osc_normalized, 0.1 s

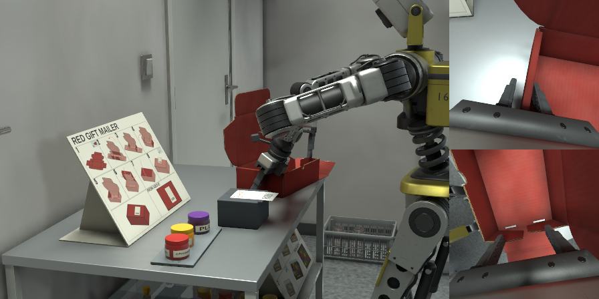R 447 -139 906, 1 14 -99, 100 -6 1, 83. L 469 112 843, 49 6 -87, -8 -99 -11, 32. Base. Camera -383 1810 1355, 49 -85 -20, -87 -49 -2

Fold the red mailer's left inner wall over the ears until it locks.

[0.000, 0.000, 0.000, 0.000, 0.000, 0.000, -0.52, -0.003, 0.000, 0.009, -0.020, -0.005, 0.003, 0.42, 0.000, 0.000, 0.000]
